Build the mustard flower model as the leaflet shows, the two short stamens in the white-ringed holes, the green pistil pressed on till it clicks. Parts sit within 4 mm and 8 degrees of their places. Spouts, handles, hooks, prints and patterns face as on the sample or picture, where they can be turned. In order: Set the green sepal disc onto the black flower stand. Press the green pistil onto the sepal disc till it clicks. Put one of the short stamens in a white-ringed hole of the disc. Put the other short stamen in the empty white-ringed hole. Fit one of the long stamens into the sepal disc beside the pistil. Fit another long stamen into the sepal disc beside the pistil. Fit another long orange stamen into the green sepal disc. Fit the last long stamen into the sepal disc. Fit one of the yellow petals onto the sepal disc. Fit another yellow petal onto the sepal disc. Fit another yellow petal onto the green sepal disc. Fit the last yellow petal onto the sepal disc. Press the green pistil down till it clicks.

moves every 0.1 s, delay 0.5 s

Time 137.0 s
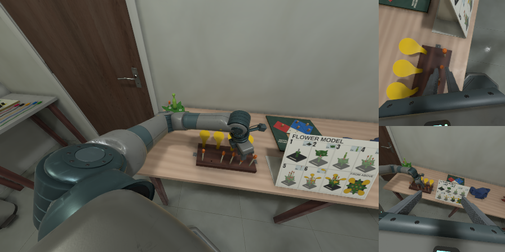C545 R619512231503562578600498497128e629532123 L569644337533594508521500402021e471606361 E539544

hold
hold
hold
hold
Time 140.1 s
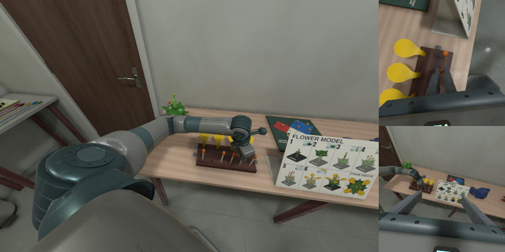C545 R619512231503562578600498497128e629532123 L572648338533594508522500402013e472609360 E539544

L449476555500480500500
L448477556500480500500
L448477556500480500500
L447478556500479500500
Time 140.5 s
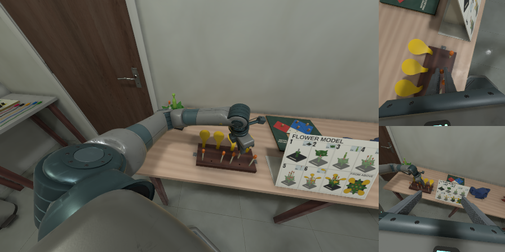C545 R619512231503562578600498497128e629532123 L567637343533594510529500404013e470603363 E539544

L447479557500479500500
L446481557500479501500
L446483557501479501500
L445485557501479501500
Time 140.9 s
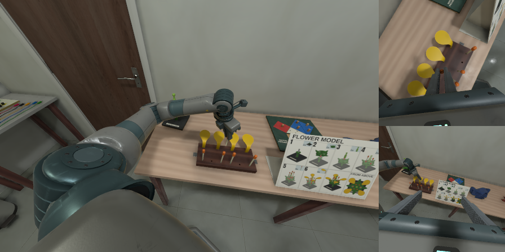C545 R619512231503562578600498497128e629533122 L551629360530594516548499413013e456598366 E539544

L445487557501479500500
L445489558500479500500
L445491558500479500500
L445492558501479500500
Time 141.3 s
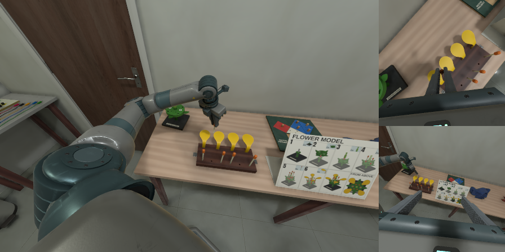C545 R619512231503562578600498497128e629533123 L535623378526594522567499426013e440591367 E539544

L445494557501478500500
L445495557501478500500
L445496557501478500500
L446499556501479500500
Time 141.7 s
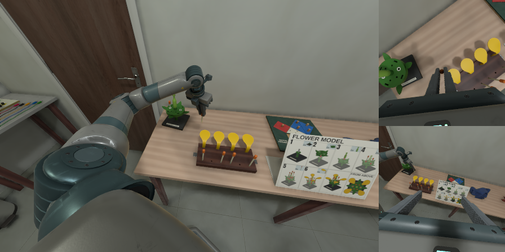C545 R619512231503562578600498497128e630533123 L518619396520594527582499443013e427586366 E539544

L449502552501481501500
L461510539501486501500
L474515525501491501500
L486514512501495500500
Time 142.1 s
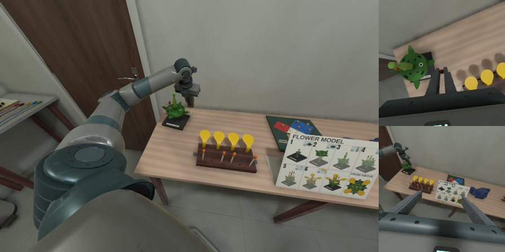C545 R619512231503562578600498497128e630533122 L501618414513594531593499464013e418581364 E539544

hold
hold
hold
L500500499
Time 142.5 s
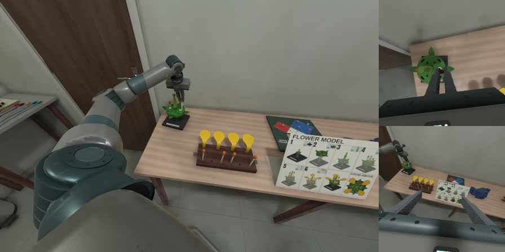C545 R619512231503562578600498497128e630533122 L485620431506594533599500483013e414579362 E539544

hold
hold
hold
hold
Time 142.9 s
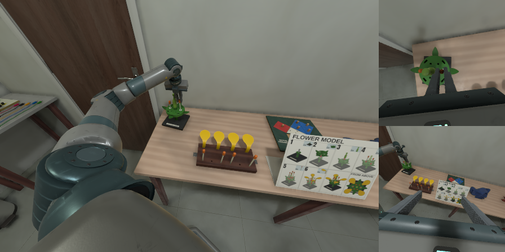C545 R619512231503562578600498497128e630533122 L484622432505594534599500485013e413580362 E539544

L500499498
L501499498
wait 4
L499499499500500501500
L499500499501500502500
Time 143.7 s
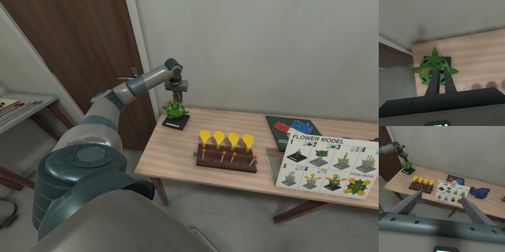C545 R619512231503562578600498497128e630533122 L484622432505594534599500485013e413580362 E539544

L500501498
L500503498501500502500
L500505498
L499509499
L499512499
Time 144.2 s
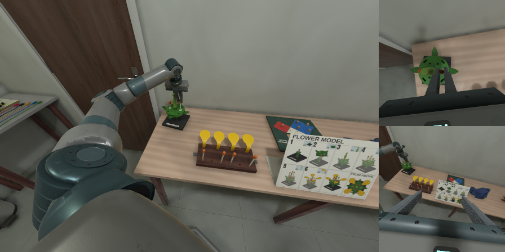C545 R619512231503562578600498497128e630533122 L484622432505594534599500485013e413580362 E539544

L499515499
L499517499
L499518500
L499517500
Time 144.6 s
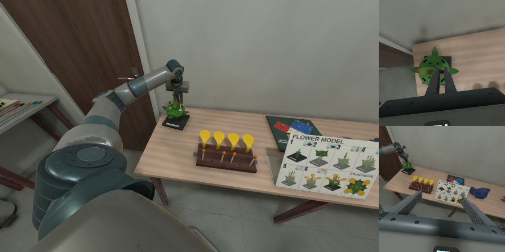C545 R619512231503562578600498497128e630533122 L485624431503594535599502485013e414581362 E539544

L499513500
L499508500
L499503500
hold
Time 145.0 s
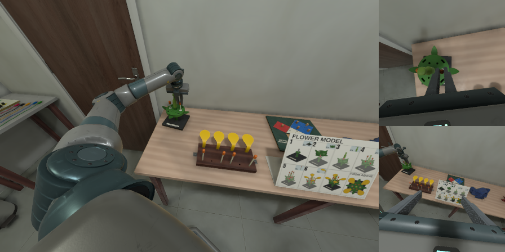C545 R619512231503562578600498497128e630533123 L485626432503593536599502485013e413582362 E539544

L499502499500500500500
hold
hold
hold
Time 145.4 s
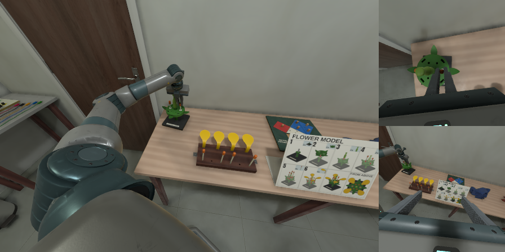C545 R619513231503562578600498497128e630533123 L485628432503593535599502485013e413582362 E539544

L499505500
L499507500
L499509500
L500511501
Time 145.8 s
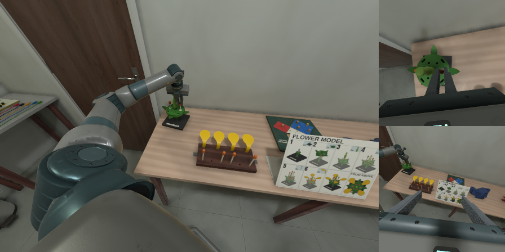C545 R619512231503562578600498497128e630532123 L485628432503593536599502485013e413582361 E539544

hold
hold
L499505500
L499501500
hold
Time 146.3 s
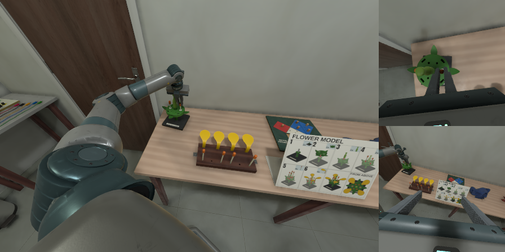C545 R619512231503562578600498497128e630533123 L485628432503593536599502486013e413583362 E539544

hold
hold
hold
hold
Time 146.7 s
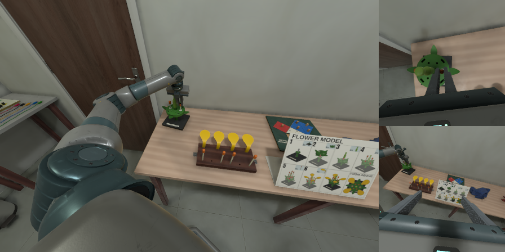C545 R619513231503562578600498497128e630533123 L485629432503593536599503486013e414583362 E539544

hold
L499500500500500500510
hold
L499499500
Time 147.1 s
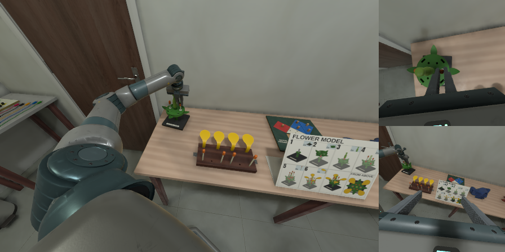C545 R619512231503562578600498497128e630532123 L485629432503593535599503485013e413583361 E539544

L500497498
L500490495
L500484490500502500500
L503476479501507498500
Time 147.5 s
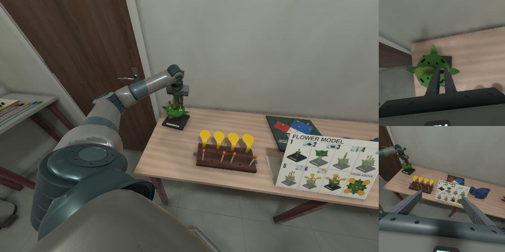C545 R619512231503562578600498497128e630532123 L485629432503593535599503486023e413583361 E539544

L507471466503514496500
L512470454505522493500
L515472444506529492500
L518475438506532491500
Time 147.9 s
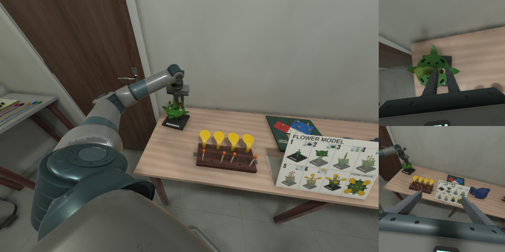C545 R619512231503562578600498497128e630532122 L485627431503593535599503485023e413582361 E539544

L519478436506534490500
L520483434505535490500
L520488434505535489500
L520495433505535489500
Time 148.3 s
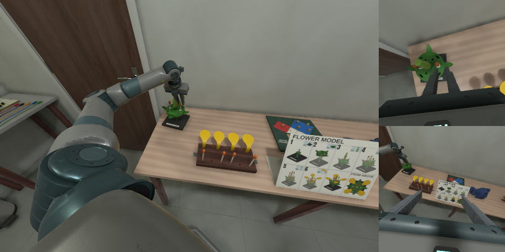C545 R619512231503562578600498497128e630533122 L488619419515591538594499466023e403577357 E539544

L520501432506535489500
L519509432506535489500
L519516431506535490500
L518523432506534490500
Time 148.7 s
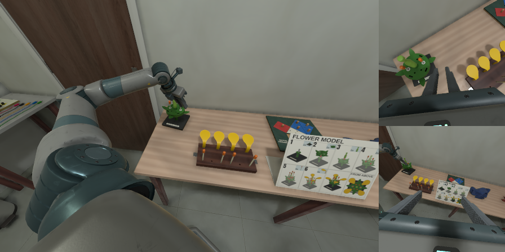C545 R619512231503562578600498497128e630532123 L494613399537586535575494435023e390568349 E539544

L517528433506534490500
L516532434505533490500
L516534436505532490500
L518535442505529491500
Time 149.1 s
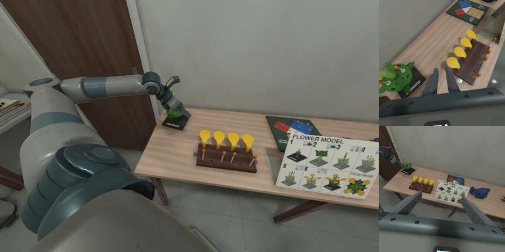C545 R619512231503562578600498497128e630532123 L501615379557579523545493411023e380557342 E539544

L520534450504524492500
L521530465503517495500
L519524478
L514515489
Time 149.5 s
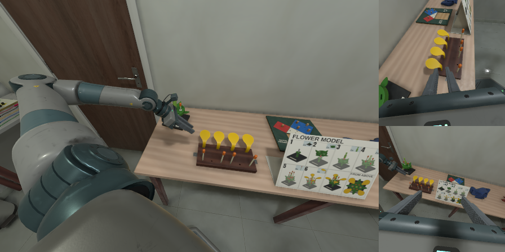C545 R619512231503562578600498497128e630532123 L506623361568573507515496401023e379554340 E539544

hold
hold
hold
hold
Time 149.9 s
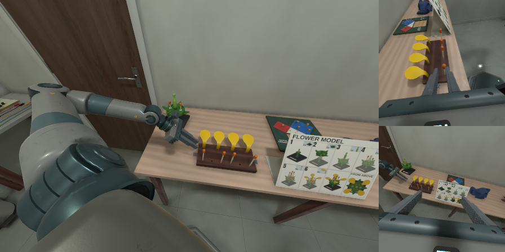C545 R619512231503562578600498497128e630532123 L512634346574567492489500401023e381563342 E539544

hold
hold
hold
L504505499500500499506
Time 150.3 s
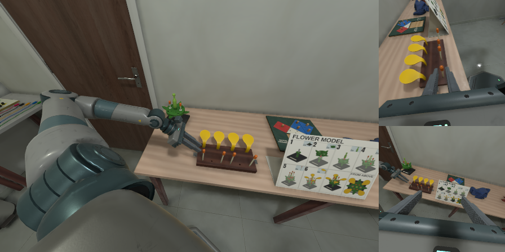C545 R619512231503562578600498497128e630532123 L515636344574567491487500401023e383569343 E539544

L509510498e510514505
L514515498499501499500
L515514498
L511510499
L506505498500500500500
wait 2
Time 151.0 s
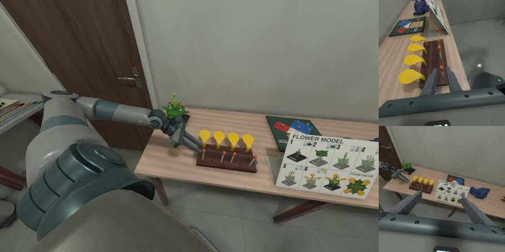C545 R619512231503562578600498497128e630532123 L516638344574566491487500401029e384571344 E539544

hold
hold
hold
L499499499500500500471
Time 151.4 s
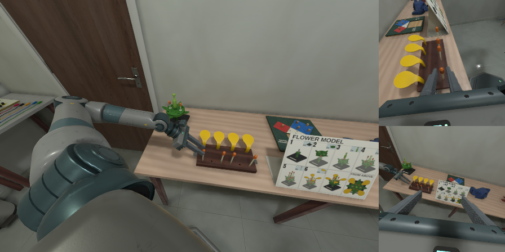C545 R619513231503562578600498497128e630533123 L520642344574566489486499401029e387577345 E539544

L499498499
hold
L499496499
L499491499
L499484499
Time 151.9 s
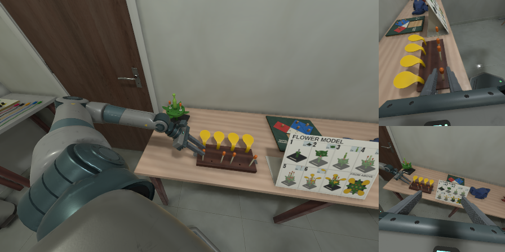C545 R619513231503562578600498497128e630533123 L520642344574566490487500401029e388577346 E539544

L499476499
L500469499
L500460499
L499452502
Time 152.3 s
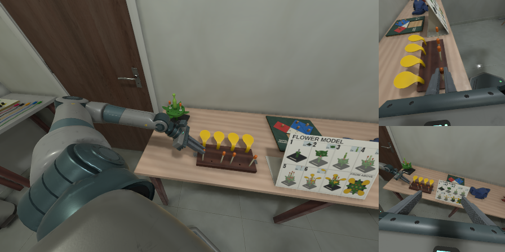C545 R619513231503562578600498497128e630533123 L520641344574566490487500401013e387577346 E539544

L493446512
L487443526500499499500
L481443538500498499500
L478446546
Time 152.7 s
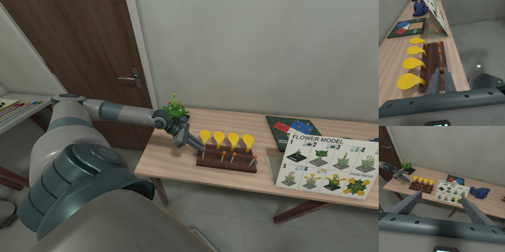C545 R619513231503562578600498497128e630533123 L520636344574566490487500401013e387574346 E539544

L476448550500497500500
L476449552
L475449553501497500500
L475450553
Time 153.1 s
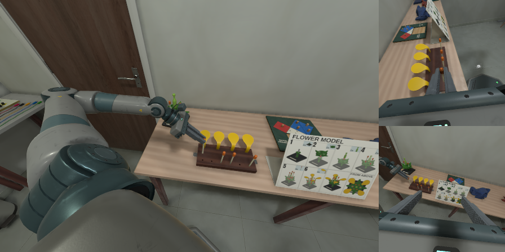C545 R619513231503562578600498497128e630533123 L518618348574566490487500401013e383563344 E539544

L474452554501497500500
L473455556500497500500
L473458558500497500500
L472461559500497499500
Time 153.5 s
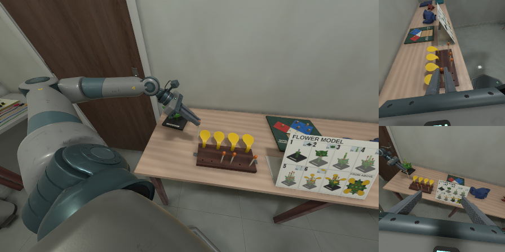C545 R619513231503562578600498497128e630533123 L512604362574566492490499401013e381557342 E539544

L471465561500497500500
L470469563501496500500
L469473565501496500500
L469479566501496500500e531515525
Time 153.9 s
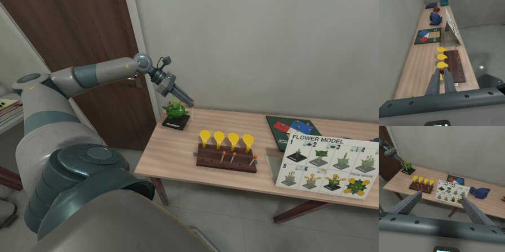C545 R619513231503562578600498497128e630533123 L504589380574566494492500400013e380555341 E539544

L468485567501496500500
L469492568500496501500
L469501568501496501500
L470512566501496501500
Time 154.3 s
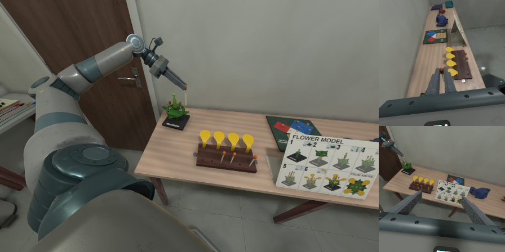C545 R619513231503562578600498497128e630533123 L495577399575566496495500400013e385559346 E539544

L474529557501496501500
L478546546
L486561530
L492570516501498502500
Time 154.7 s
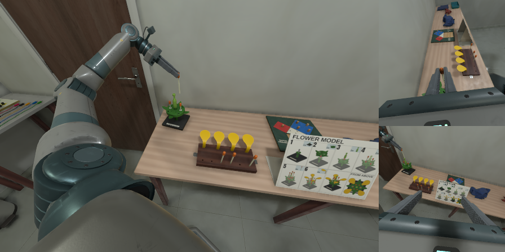C545 R619512231503562578600498497128e630533123 L484571420576565499499500400013e395564354 E539544

L496572506
L498569501
L498557499
L499544499
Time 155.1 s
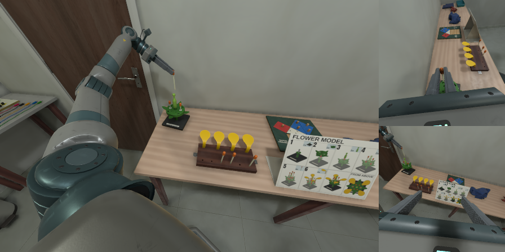C545 R619512231503562578600498497128e630533122 L475580440576565501502500400013e408567361 E539544

L500526499
L500513499
hold
hold
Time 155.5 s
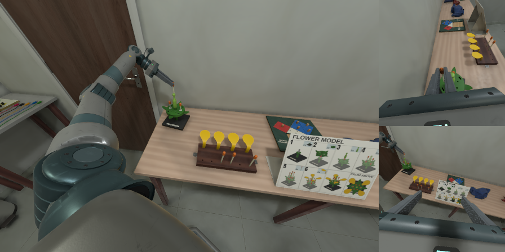C545 R619512231503562578600498497128e630533122 L474600443575566503503501400013e406573360 E539544

hold
hold
hold
L500499498499500500500
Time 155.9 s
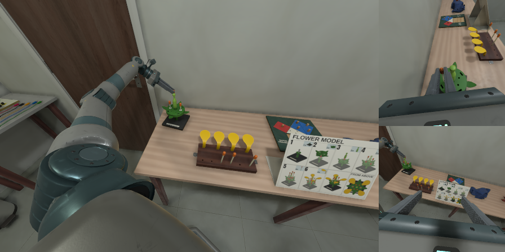C545 R619512231503562578600498497128e630533122 L474611443575566503503501400013e406577358 E539544

L499500497498500500500
L499502497
L499505497498500500500
L499508498
L499511498
L499513499
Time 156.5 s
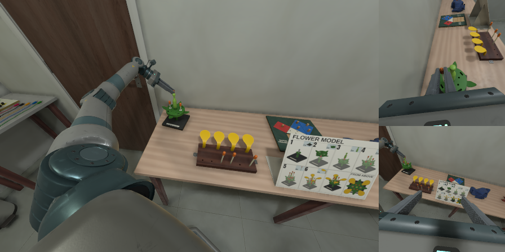C545 R619512231503562578600498497128e630533122 L474612443575566503503501400013e406577358 E539544

L500516499
L500517499
L501518499
hold
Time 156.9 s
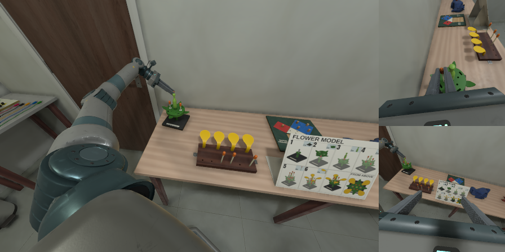C545 R619512231503562578600498497128e630533122 L473613443575566501503498400013e406578359 E539544

hold
L500506499
L500502499
L500501499
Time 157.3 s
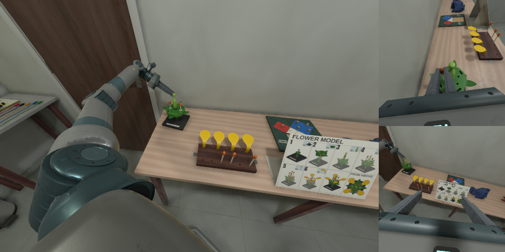C545 R619513231503562578600498497128e630533123 L473616443575566502503499400013e406579359 E539544

hold
hold
hold
L500503499
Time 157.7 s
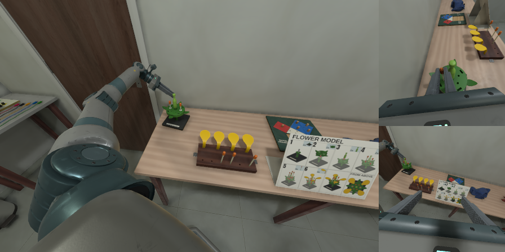C545 R619513231503562578600498497128e630533123 L473618443575566502503499400013e407580359 E539544

L500506500
L501509500500500500500
L502511501
hold
hold
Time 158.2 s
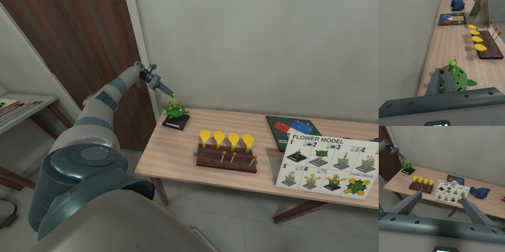C545 R619512231503562578600498497128e630533123 L473618443575566501503498400013e407579359 E539544

L501506500
L500502500
L499501500
hold
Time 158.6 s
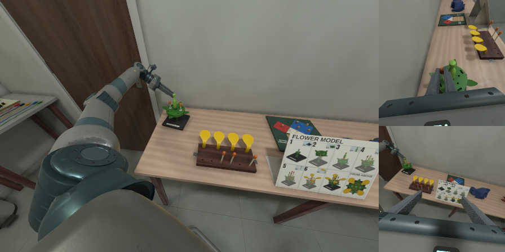C545 R619513231503562578600498497128e630533123 L473618444576565502503499400012e408580360 E539544

hold
hold
hold
hold
